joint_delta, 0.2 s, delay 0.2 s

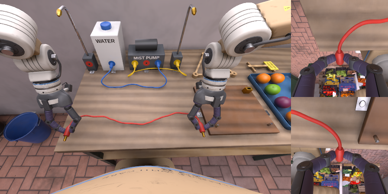R joints 117 26 -118 116 -66 40 -91, 245 -206 923, -46 1 -89, -2 -100 0, 11, tips 0 -14 145, 0 14 146. L joints 120 33 -124 116 -70 40 -103, 250 262 924, -46 0 -89, 1 -100 0, 11, tips 0 14 145, 0 -13 146. Torso joints 459. Base. Head -2 54. Camera 98 -2 1318, 58 -2 -82, -4 -100 0

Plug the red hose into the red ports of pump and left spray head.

R481498547346479666628489t500520490i500470483 L510476489338485696596489t500478488i500532480 B500500500
